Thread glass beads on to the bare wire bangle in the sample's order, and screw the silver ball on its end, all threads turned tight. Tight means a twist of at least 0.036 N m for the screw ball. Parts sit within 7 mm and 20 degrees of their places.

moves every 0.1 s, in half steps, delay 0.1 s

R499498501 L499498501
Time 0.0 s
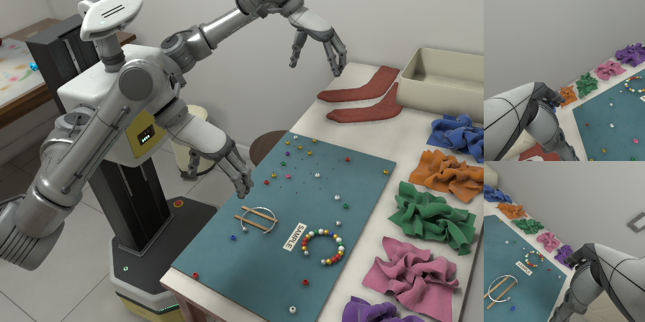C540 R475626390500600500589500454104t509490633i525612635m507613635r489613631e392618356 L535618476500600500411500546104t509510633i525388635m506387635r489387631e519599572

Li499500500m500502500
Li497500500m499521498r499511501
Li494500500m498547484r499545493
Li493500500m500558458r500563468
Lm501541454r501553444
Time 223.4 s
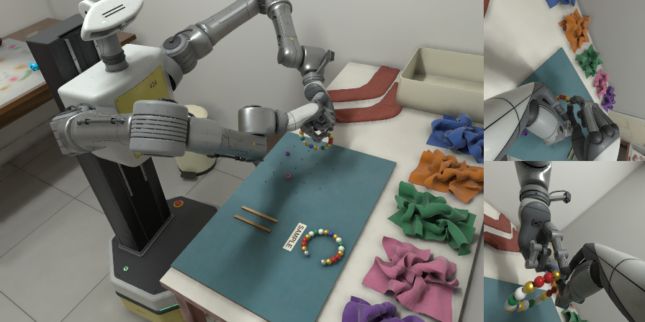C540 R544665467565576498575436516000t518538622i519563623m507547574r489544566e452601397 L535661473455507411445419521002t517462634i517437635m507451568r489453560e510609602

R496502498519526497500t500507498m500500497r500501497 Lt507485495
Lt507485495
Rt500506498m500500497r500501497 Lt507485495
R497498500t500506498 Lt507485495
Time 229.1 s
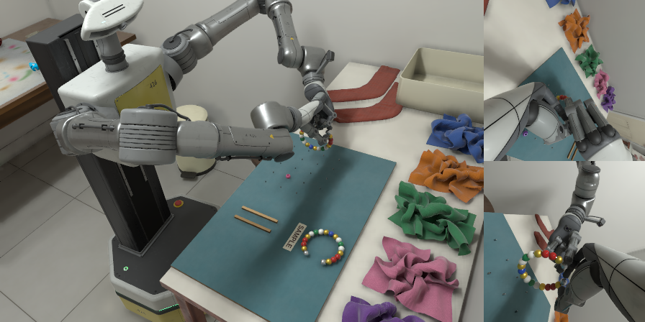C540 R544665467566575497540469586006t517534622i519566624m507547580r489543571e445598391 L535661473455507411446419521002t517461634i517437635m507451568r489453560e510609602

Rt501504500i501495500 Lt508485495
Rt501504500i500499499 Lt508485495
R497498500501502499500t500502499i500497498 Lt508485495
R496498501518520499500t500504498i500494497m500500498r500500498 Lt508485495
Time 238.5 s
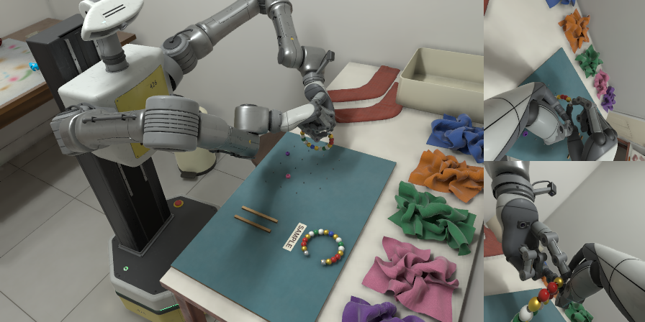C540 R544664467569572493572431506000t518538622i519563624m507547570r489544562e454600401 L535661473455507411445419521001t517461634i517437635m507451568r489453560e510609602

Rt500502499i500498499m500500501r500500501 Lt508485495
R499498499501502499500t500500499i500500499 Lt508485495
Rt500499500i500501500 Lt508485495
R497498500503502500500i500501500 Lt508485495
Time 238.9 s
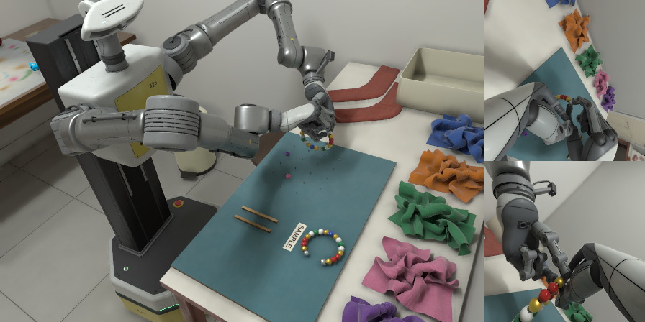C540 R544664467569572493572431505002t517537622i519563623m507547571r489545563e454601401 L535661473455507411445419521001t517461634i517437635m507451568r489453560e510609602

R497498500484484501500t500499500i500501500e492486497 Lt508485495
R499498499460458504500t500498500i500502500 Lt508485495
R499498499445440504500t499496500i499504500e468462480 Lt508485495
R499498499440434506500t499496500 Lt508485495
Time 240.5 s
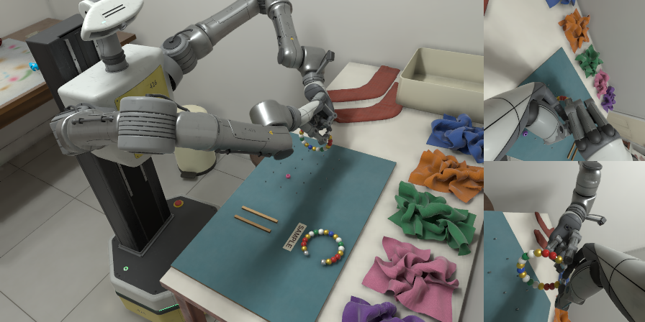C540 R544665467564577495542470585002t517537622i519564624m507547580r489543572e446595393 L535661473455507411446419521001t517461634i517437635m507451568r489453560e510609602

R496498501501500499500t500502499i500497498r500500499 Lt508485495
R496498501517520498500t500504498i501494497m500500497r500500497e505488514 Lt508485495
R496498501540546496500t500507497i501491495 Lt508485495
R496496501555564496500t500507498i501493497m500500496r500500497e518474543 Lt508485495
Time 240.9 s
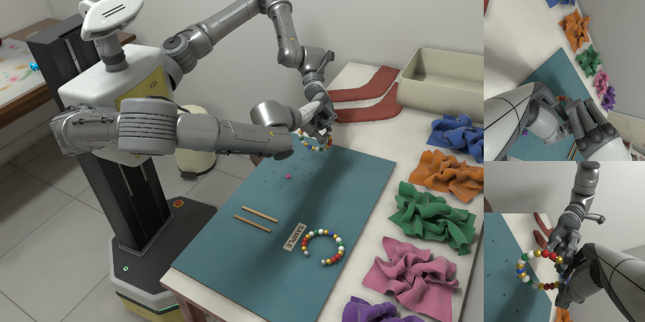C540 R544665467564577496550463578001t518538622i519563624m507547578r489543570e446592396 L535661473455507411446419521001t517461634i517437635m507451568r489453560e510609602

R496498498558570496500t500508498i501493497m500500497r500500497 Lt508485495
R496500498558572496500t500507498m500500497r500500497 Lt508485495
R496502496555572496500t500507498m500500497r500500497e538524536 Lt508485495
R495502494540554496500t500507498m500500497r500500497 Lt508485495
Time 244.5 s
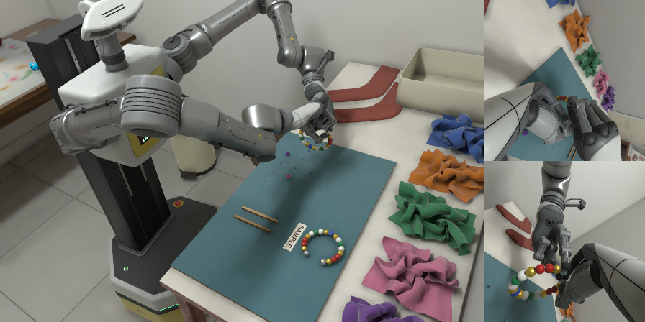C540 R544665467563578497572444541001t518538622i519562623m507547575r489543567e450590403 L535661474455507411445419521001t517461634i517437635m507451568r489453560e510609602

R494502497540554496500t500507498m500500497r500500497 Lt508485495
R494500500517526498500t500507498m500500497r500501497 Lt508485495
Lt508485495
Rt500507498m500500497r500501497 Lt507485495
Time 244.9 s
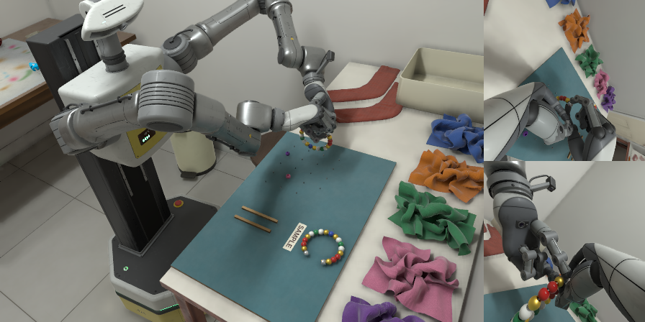C540 R544666467563578496578437503001t518538622i519562623m507547571r489544563e453591407 L535661473455507411446419521001t517461634i517437635m507451568r489453560e510609602

Rt500506498 Lt507485495
Rt500503499i500497499m500500499r500500499 Lt507485495
R497498500501502499500t500499500i500501500m500500502r500500502 Lt507485495
Lt507485495
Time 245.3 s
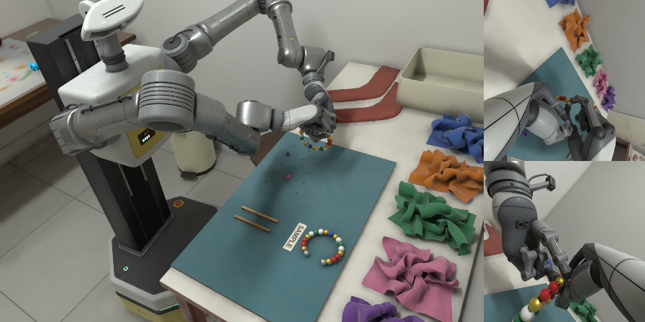C540 R544666467563578496578437502001t518538622i519563624m507547569r489544561e454592407 L535661473455507411446419521001t517461634i517437635m507451568r489453560e510609602

R497498500501502499500t500499500 Lt507485495
R499496499484482501500t500499500i500501500 Lt507485495
R499496499462452502500t500498500i500502500e477486475 Lt507485495
R497496497446432503500t499496500i499504500 Lt507485495
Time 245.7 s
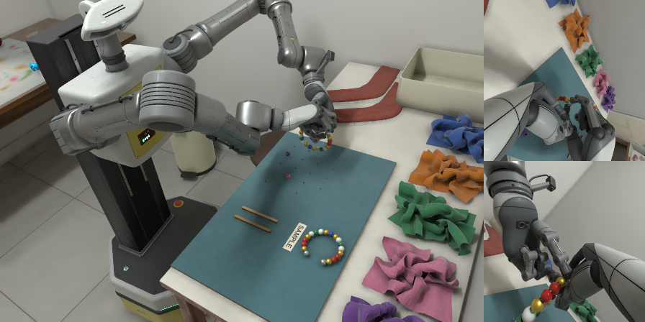C540 R544666467563577495577438513003t517536622i519565624m507547571r489545563e452590405 L535661474455507411446419521001t517461634i517437635m507451568r489453560e510609602

R494496497442426504500i500503500e471496459 Lt507485495
R496498496442426504500t500499500i500502500m500500503r500499503 Lt507485495
R497500497442426504500m500500506r500499505 Lt507485495
R499500493457448504500t500499500m500500507r500499506 Lt507485495
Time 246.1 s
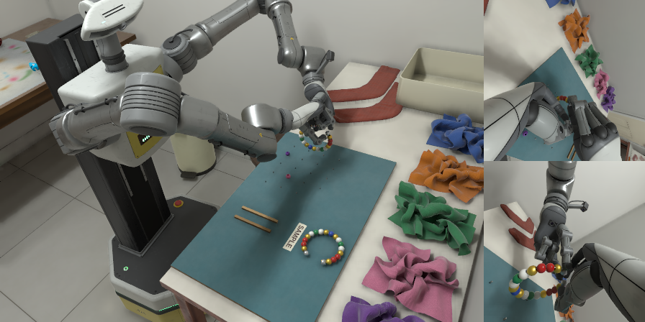C540 R544665468564577496556458572008t517533622i518568624m507547573r489544565e446592397 L535661474455507411445419521001t517461634i517437635m507451568r489453560e510609602

R498498491480476502500t500499500 Lt507485495
Rm499500503r500500503 Lt507485495
Lt507485495i503517493
Rt500501500i500499500 Lt507485495
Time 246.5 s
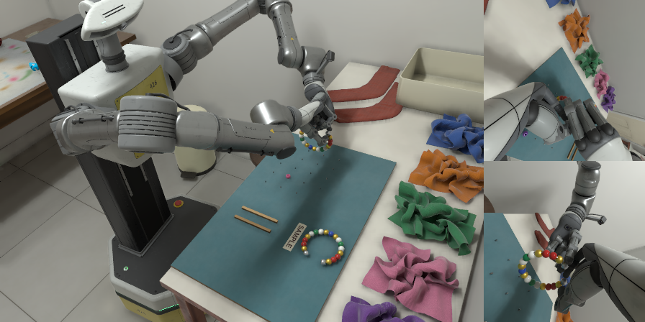C540 R544665467564577496543470585009t517532622i518568624m507547579r489543571e446595394 L535661473455507411445419521001t517461634i517437635m507451568r489453560e510609602

R499500499499498501500t501504500i500496500m500500501 Lt507485495
R500498500493494501500t501505500i500495500 Lt507485495
R499498501494494500500t501505500i500495500 Lt507485495
R497496500497496500500t501505500i501494500 Lt507485495i503517494
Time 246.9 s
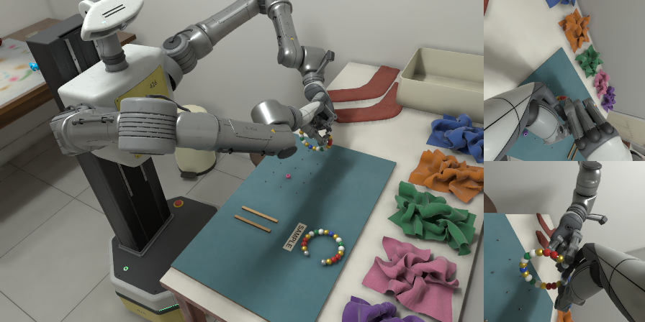C540 R544665467563577495541472587003t517536622i519565624m507546580r489543571e446595393 L535661473455507411446419521001t517461634i517437635m507451568r489453560e510609602

Rt500502500i500499499 Lt507485495
R497498500t500502499i500496498m500501500 Lt507485495
R497500503518522499500t500505498i501494496m500500497r500500497 Lt507486495
R496498504543550496500t501507497i502491496e510450550 Lt507486495
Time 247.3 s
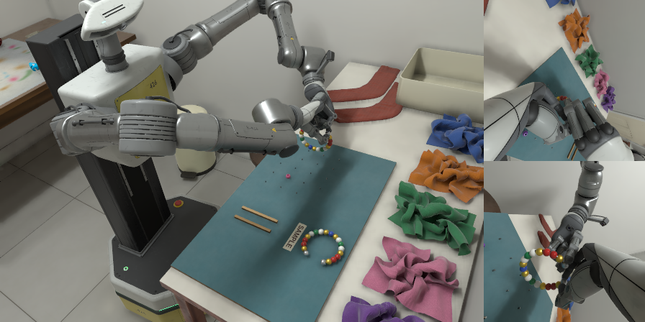C540 R544665467563578495541472587001t518538622i519564624m507547580r489543571e446594394 L535661473455507411446419521001t517461634i517437635m507451568r489453560e510609602

R496496501555570496500t500507497m500500496r500500497 Lt507485495
R496496498560576494500t501508497m500500497r500500497 Lt507485495
R496500496560578494500t501508498m500500497r500500497e530502545 Lt507484495
R496502496558576496500t501508498m500500497r500500497e536516546 Lt507484495
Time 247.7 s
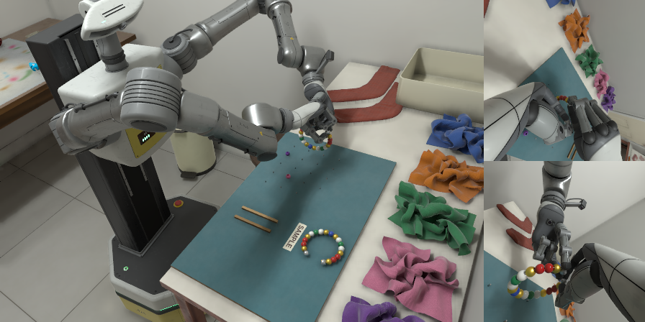C540 R544665467563578497572444541000t518538622i519562623m507547575r489543567e450588405 L534661474455507411446419521002t517462634i517437635m507451568r489453560e510609602

R494500497541556498500t501507498m500500497r500501497 Lt507485495
R494500500519526497500 Lt507485495
R496498498503508497500m500500497r500501497 Lt507485495
Lt507485495
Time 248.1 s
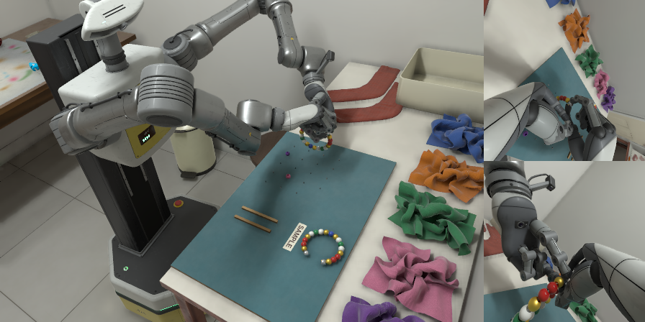C540 R544666467563578496578437502000t518538622i519563624m507547572r489544563e453590409 L535661474455507411446419521002t517462634i517437635m507451568r489453560e510609602

Rm500501497r500501498 Lt507485495
Rt501507498i501494497 Lt507485495
R497498500t500503499i500497499m500501500 Lt507485495
R497498500501502499500t500499500i499500500m500499502r500499501 Lt507485495
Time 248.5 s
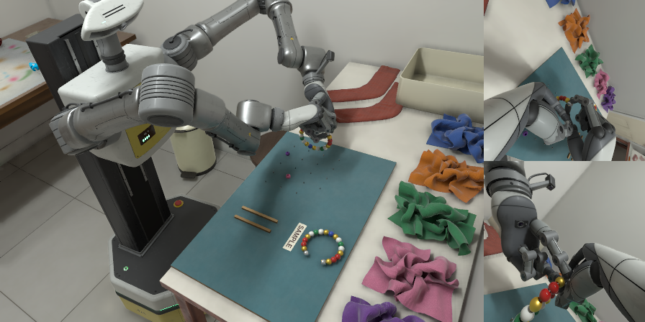C540 R544666467563578495578437502001t518538622i519563624m507548569r489545561e454590409 L535661473455507411446419521002t517462634i517437635m507451568r489453560e510609602

R497498500503502500500i500501500 Lt507485495
R497498500503502500500t500499500m500499501 Lt507485495
R499496499486482499500t500499500i501501500e493492495 Lt507485495
R497496500462452502500t500498500i500502500 Lt507485495
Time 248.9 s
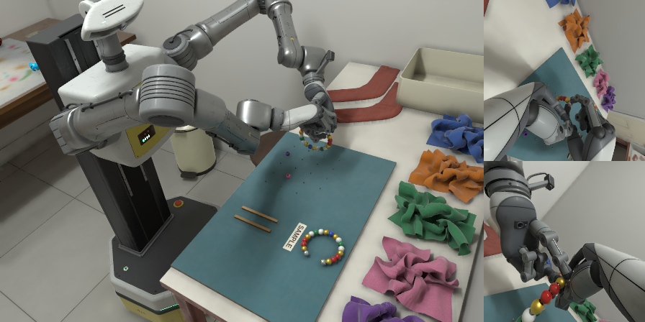C540 R544666467563578495578437502003t517537622i519565624m507547571r489544562e453589409 L535661473455507411446419521002t517462634i517437635m507451568r489453560e510609602

R496496498446434503500t500496500i500504500e471484465 Lt507485495
R494496497442428504500m500500501r500500501 Lt507485495
R496498498442426504500i499502500m500500505r500499505 Lt507485495
R499500499443426506500m500500507r500499506 Lt507485495
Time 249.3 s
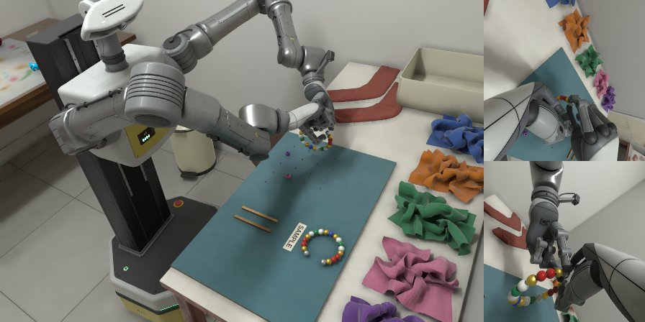C540 R544665467564577495565450558008t517533622i519568624m507547571r489544562e447587401 L535661473455507411446419521002t517462634i517437635m507451568r489453560e510609602

R499500493459448505500m500500507r500499506 Lt507485495
R499498490480476502500r500500504 Lt507485495
Rr500500503 Lt507485495
Rm500501501 Lt507485495
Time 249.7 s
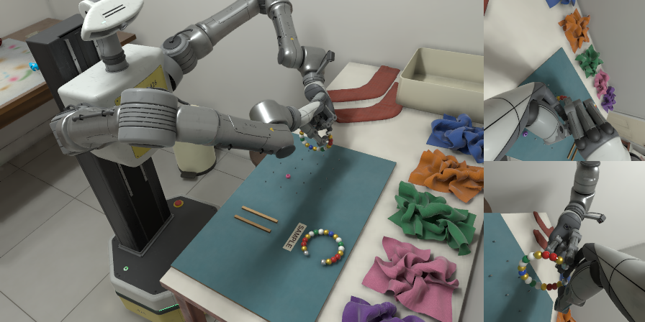C540 R544665467563577495544469584008t517533622i518569624m507546579r489543570e446593395 L535661473455507411446419521002t517462634i517437635m507451568r489453560e510609602

Rt500501500i500499500m500501501 Lt507485495
R497496500497496500500t500504500i500495500r500500501 Lt507485495
R497496500492492497500t501505500m500500501 Lt507485495
R497496500t501505500i501494500 Lt507485495
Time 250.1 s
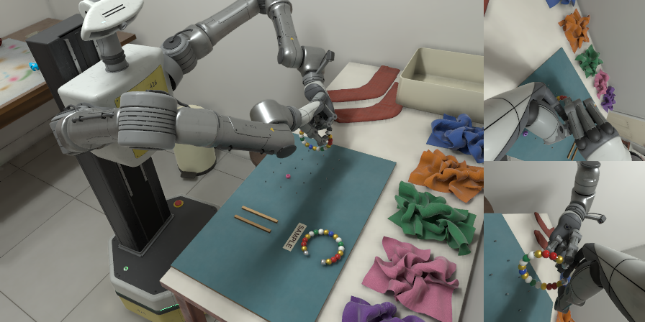C540 R544665467564577495543470585006t517535622i518566624m507547580r489543571e446594394 L535661473455507411446419521002t517462634i517437635m507451568r489453560e510609602

Rt501505500i501494500 Lt507485495
Rt500501500i500498499 Lt507485495
R497498500t500503498i500496497m500500499r500500499 Lt507485495
R497498503517518498500t501506497i501493496m500500497r500500497e505478523 Lt507485495
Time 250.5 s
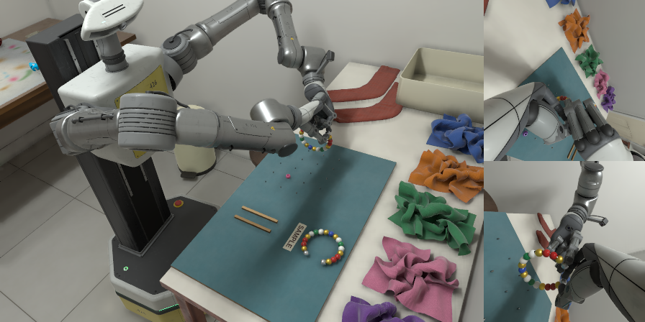C540 R544665467564576495541472587002t517537623i519564625m507547580r489543571e446594394 L535661473455507411446419521001t517461634i517437635m507451568r489453560e510609602

R496498504540546496500t501508497i502492496m500500496 Lt507485495
R496496504555564496500t500508498r500500497 Lt507485495
R496498498558570496500t501508498m500500497r500500497 Lt507485495
R496500496558572496500t501507498m500500497r500500497 Lt507485495
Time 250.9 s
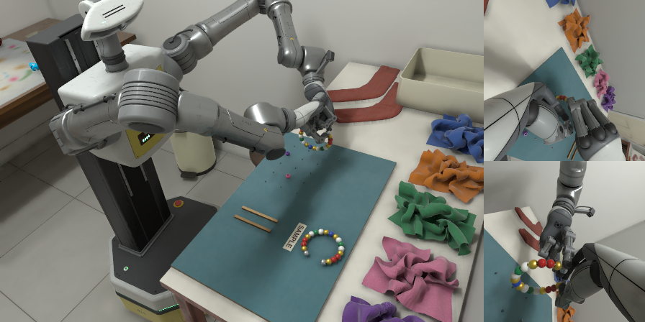C540 R544665468564577496564449557000t518538622i519562624m507547576r489543568e448586404 L534661474455507411445419521002t517462634i517437635m507451568r489453560e510609602

R496500496557572494500t501507498m500500497r500500497e536542516 Lt507485495
R494502497540554496500t501507498m500500497r500501497 Lt507485495
R494502497517526498500 Lt507485495
Rt501507498m500500497r500501497 Lt507485495
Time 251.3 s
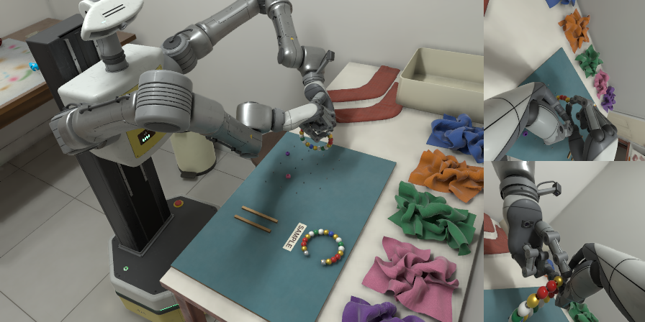C540 R544665467564577495577436507000t518539622i520563624m507547572r489544564e453592407 L535661473455507411446419521002t517462634i517437635m507451568r489453560e510609602

Lt507485495
Rt501506498m500500497r500501498 Lt507485495
Rt500503499i500497499m500501500r500500501 Lt507485495
R497498500501502499500t500499500i500501500m500500502 Lt507485495
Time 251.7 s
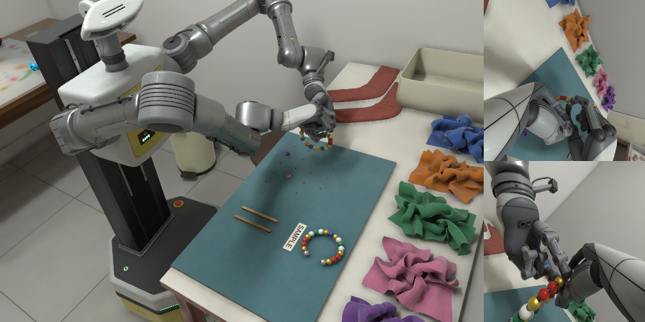C540 R544665467564576495577436506000t518539622i520563624m507547569r489545561e453592407 L535661473455507411446419521001t517461634i517437635m507451568r489453560e510609602

Lt507485495
R497498500501502499500t500499500 Lt507485495
R497498500487482501500t500499500i500500499 Lt507485495
R499498501464456503500t500498500i500502500 Lt507485495
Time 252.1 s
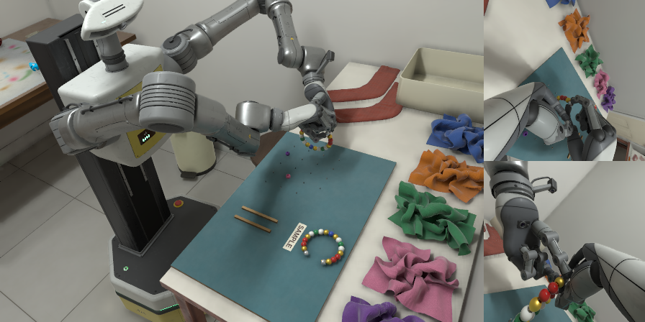C540 R544665467565576495576436506002t517537622i519564624m507547572r489545563e453592406 L535661473455507411446419521002t517462634i517437635m507451568r489453560e510609602

R499496499449438503500t499496500i499504500e472482472 Lt507485495
R497498497443432503500i500504500 Lt507485495
R497498497442432504500i500502500m500500504r500499504 Lt507485495
R497498497443432506500i500501500m500500506r500499506 Lt507485495
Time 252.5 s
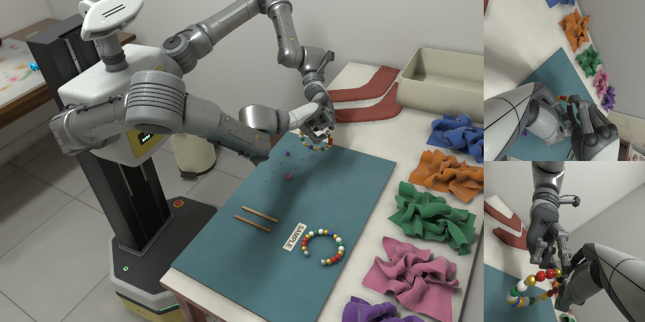C540 R544665468565575495563449559008t517533622i519568624m507547572r489544563e448589400 L535661473455507411445419521002t517461634i517437635m507451568r489453560e510609602

R497498494459452505500i499500500m500500506r500499506 Lt507485495
R498498491481478503500m500500504r500500504 Lt507485495
Rm500500503r500500503 Lt507485495
Lt507485495
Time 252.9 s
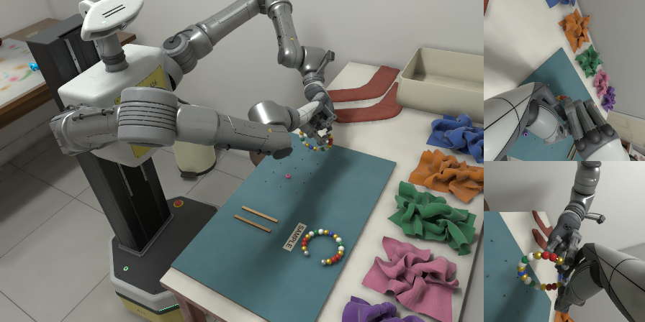C540 R544665467565576494545468584008t517533622i518569624m507547579r490543570e446593395 L535661473455507411446419521002t517461634i517437635m507451568r489453560e510609602

Ri500499500 Lt507485495
R497498500499498499500t500504500i500496500 Lt507485495
R497496500497496497500t501505500i501495500 Lt507485495
R499496499497496497500i501495500 Lt507485495
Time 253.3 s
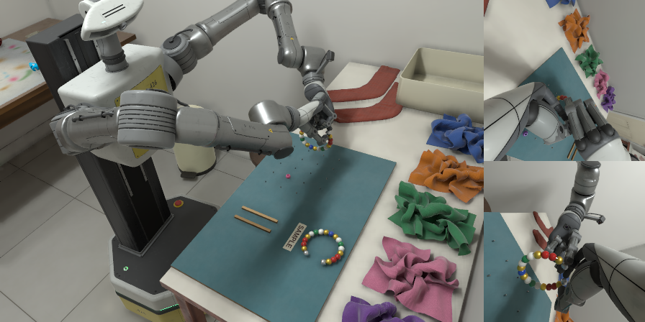C540 R544665467565576495544468584006t517535622i518567624m507547580r490543571e446593395 L535661473455507411446419521002t517461634i517437635m507451568r489453560e510609602

Rt501505500i501495500 Lt507485495
Rt500501500i500499499 Lt507485495
Rt500503499i500496498m500500499r500500499 Lt507485495
R497498503518518499500t501506497i501493496m500500497r500500497 Lt507485495
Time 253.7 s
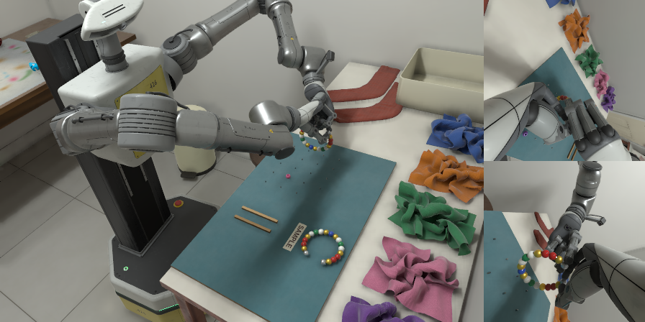C540 R544665467566575495542469585002t517537623i519564624m507547580r490543571e446594394 L535661473455507411446419521001t517461634i517437635m507451568r489453560e510609602

R496498504543546496500t500508497i501492496m500500496e512472537 Lt507485495
R496498501555564496500t500507498r500500497 Lt507485495
R496498498558570496500t500508498i501493497m500500497r500500497e526492544 Lt507485495
R496500496558570496500t500507498m500500497r500500497 Lt507485495
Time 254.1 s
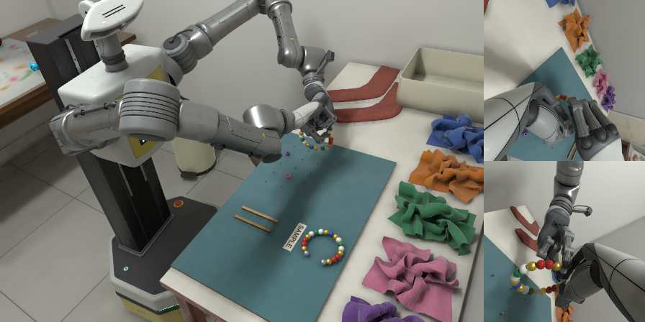C540 R544665467565576496565447554000t518538622i519563623m507547576r490543568e449590401 L535661474455507411445419521002t517462634i517437635m507451568r489453560e510609602

R496502496557570494500t500507498m500500497r500500497e538530533 Lt507485495
R494502497541552495500t500507498m500500497r500501497 Lt507485495
R496502498519524497500 Lt507485495
Rt500507498m500500497r500501497 Lt507485495
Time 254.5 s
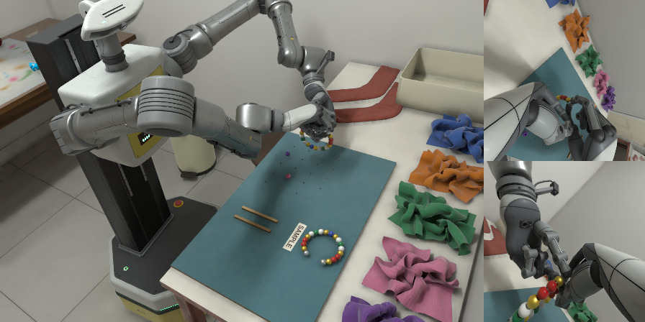C540 R544665467566575496575434504000t518539622i519563624m507547572r490544564e454594405 L535661473455507411446419521002t517462634i517437635m507451568r489453560e510609602

Rt500505498i501494497m500500497 Lt507485495
Rt500503499i501496499m500501498r500501499 Lt507485495
R497498500500502500500t500501500i500498500m500500501 Lt507485495
Rt500501500i500500499r500500501 Lt507485495
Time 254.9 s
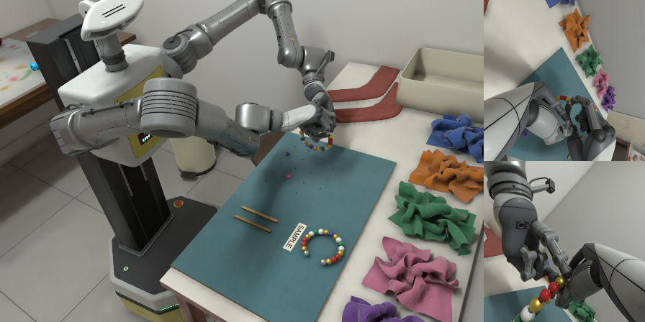C540 R544665467566575495575434503001t518538622i519563624m507548569r490545561e454594406 L535661473455507411446419521001t517461634i517437635m507451568r489453560e510609602

R497496500503502500500t500499500i500500499r500499501 Lt507485495
Ri500501500m500500501 Lt507485495
R499498499484482501500t500499500i500501500e493492495 Lt507485495
R499498501460456501500t500498500i500502500 Lt507485495
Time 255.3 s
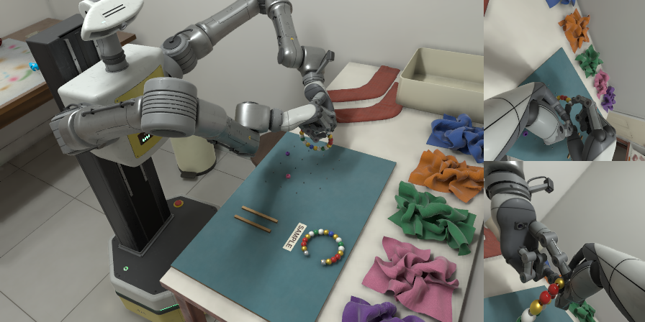C540 R544665467566575496575434503003t517537622i519565624m507547571r490544563e454593405 L535661473455507411446419521002t517462634i517437635m507451568r489453560e510609602

R497496500446438503500t499496500i499504500e470474476 Lt507485495
R497496497442430504500 Lt507485495
R497496497440428506500i500502500m500500503r500500503 Lt507485495
R496498498440430506500m500500506r500499506 Lt507485495
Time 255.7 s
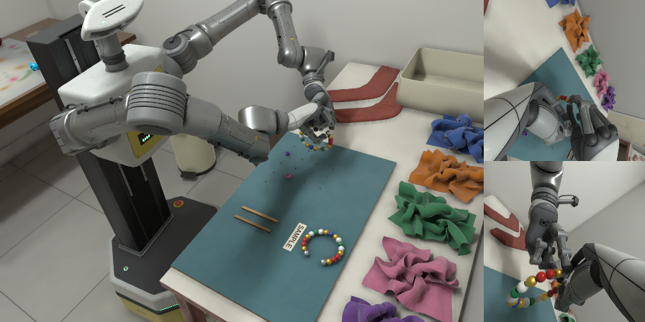C540 R544665468566575495563448557008t517533622i518569624m507547571r490544563e447590399 L535661473455507411445419521002t517462634i517437635m507451568r489453560e510609602

R497498497457450504500m500500506r500499506 Lt507485495
R497500494480478502500m499500505r500500505 Lt507485495
R497498497496494501500 Lt507485495
Rm500500502r500500502 Lt507485495
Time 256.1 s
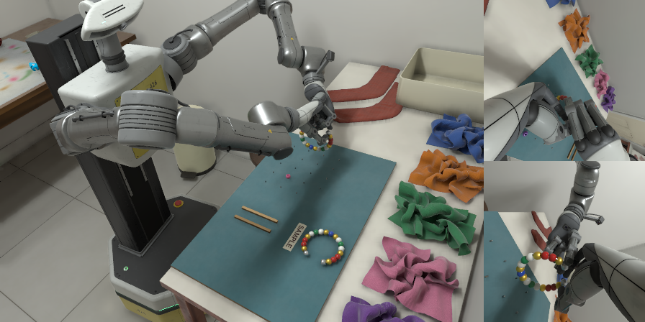C540 R544665467566575495544467584009t517533622i518569624m507547578r490544570e446593395 L535661473455507411446419521002t517462634i517437635m507451568r489453560e510609602

Lt507485495
Rt500501500i500499500m500500501 Lt507485495
R499498499499498499500t501504500i500495500 Lt507485495
R499498499496496498500t501505500 Lt507485495
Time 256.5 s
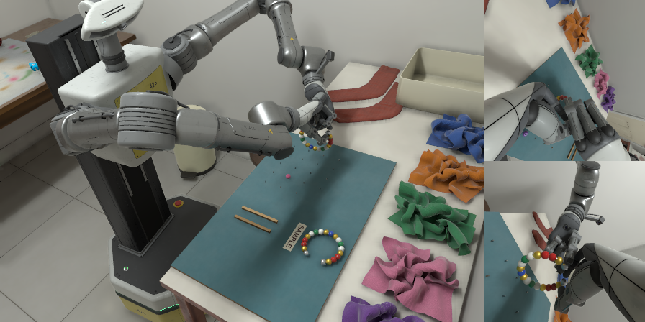C540 R544665467566575495543467584008t517533622i518569624m507547580r490543571e446594394 L535661473455507411446419521002t517462634i517437635m507451568r489453560e510609602

R499498499496496498500t501505500i501494500 Lt507485495
R497496500t501505500i501494500 Lt507485495
Rt500501500i500498499 Lt507485495
Rt500504498i500496497m500500499r500500499 Lt507485495
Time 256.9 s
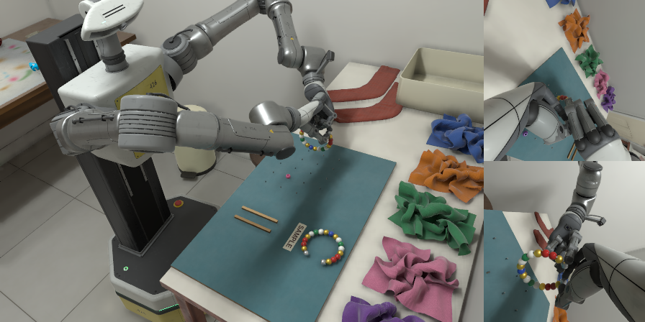C540 R544665467567574495541468585001t517538623i519564625m507547580r490543571e446594394 L535661473455507411446419521001t517461634i517437635m507451568r489453560e510609602

R496500501518520499500t501507497i501494496m500500497r500500497e506482522 Lt507485495
R497498503541546498500t501508497i502492496m500500496 Lt507485495
R496496501555562496500t500507498i501493497r500500497 Lt507485495
R496498498560570494500t501508498i501493497m500500497r500500497e528498540 Lt507485495
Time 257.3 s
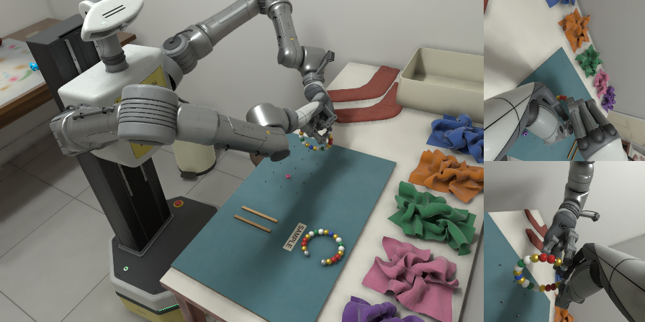C540 R544665467566575496557453568000t518538622i519563624m507547577r490543568e448589400 L535661473455507411446419521002t517462634i517437635m507451568r489453560e510609603

R496500496560572494500t501508498m500500497r500500497e534514537 Lt507485495
R494502497558570496500t500508498m500500497r500500497 Lt507485495
R494502497541550495500t500507498m500500497r500501497e530526524 Lt507485495
R496500498519524497500 Lt507485495
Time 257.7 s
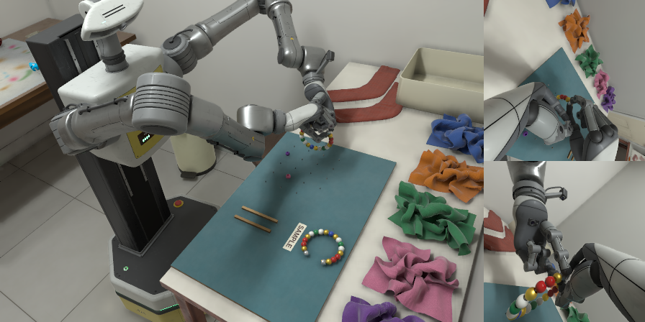C540 R544665467566575496575435510000t518539622i519563624m507547573r490543564e453593406 L535661473455507411446419521002t517462634i517437635m507451568r489453560e510609602

Rt500507497m500500497r500501497 Lt507485495
Lt507485495
Rt500506498m500500498r500501498 Lt507485495
Rt500503500i500497499m500501500r500500501 Lt507485495
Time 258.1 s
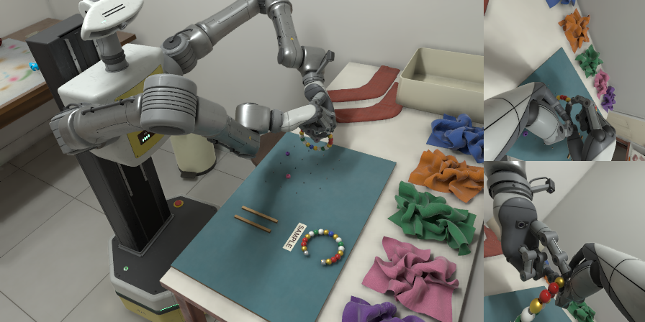C540 R544665467566575495575434503000t518539622i519563624m507547570r490545561e454593407 L535661473455507411446419521002t517462634i517437635m507451568r489453560e510609602

R497498500501502499500t500500501i500501500m500500502 Lt507485495
R497498500503504500500t500499500m500500502 Lt507485495
Lt507485495
R499496499484482501500t500499499i500500499 Lt507485495
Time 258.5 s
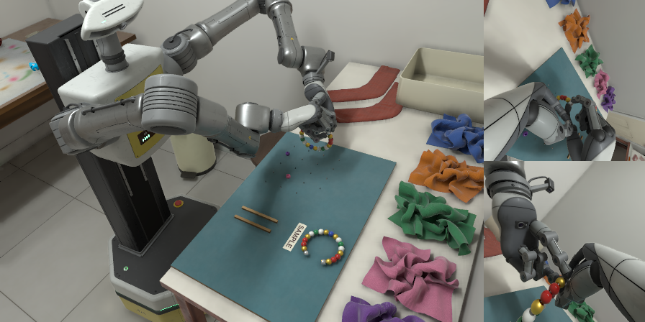C540 R544665467566575495575434501002t517537622i519565624m507547571r490545562e454593407 L535661473455507411446419521002t517462634i517437635m507451568r489453560e510609602

R499496501460454501500t500498500i500502500e477482480 Lt507485495
R499496499446436503500t499495500i499505500 Lt507485495
R499496499442432504500t499495500i499504500e470482470 Lt507485495
R497496497439430504500i500502500 Lt507485495
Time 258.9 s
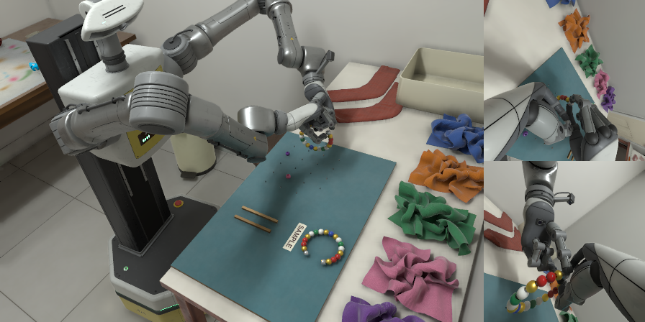C540 R544665467567574495566444550008t517533622i518569624m507547571r490545562e449589403 L535661473455507411445419521002t517462634i517437635m507451568r489453560e510609602

R497498500439430504500t500499500m500500504r500499504 Lt507485495
R497500494456452505500m500500506r500499506 Lt507485495
R498500491479478503500t500501500m500500506r500499506 Lt507485495
R496498498m500500504r500500505 Lt507485495
